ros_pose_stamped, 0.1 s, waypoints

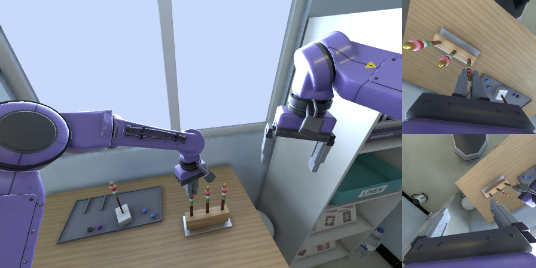R 478 -101 449, 0 0 -100, 0 100 0, 94. L 529 155 216, 0 0 -100, -73 68 0, 13. Base. Camera 138 22 699, 83 21 -51, 24 -97 0
right_pose: {position: {x: 0.4782, y: -0.1006, z: 0.4486}, orientation: {x: 0.002, y: 1.000, z: 0.002, w: 0.001}}
right_gripper: {position: 0.0940}
left_pose: {position: {x: 0.5293, y: 0.1548, z: 0.2157}, orientation: {x: 0.400, y: -0.916, z: 0.001, w: 0.002}}
left_gripper: {position: 0.0130}
base: {forward: 0.0000, left: 0.0000, turn_left: 0.000}

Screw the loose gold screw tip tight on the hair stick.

right_pose: {position: {x: 0.4783, y: -0.1004, z: 0.4485}, orientation: {x: 0.002, y: 1.000, z: 0.001, w: 0.000}}
left_pose: {position: {x: 0.5298, y: 0.1545, z: 0.2157}, orientation: {x: 0.002, y: -1.000, z: 0.004, w: -0.002}}
left_gripper: {position: 0.0000}
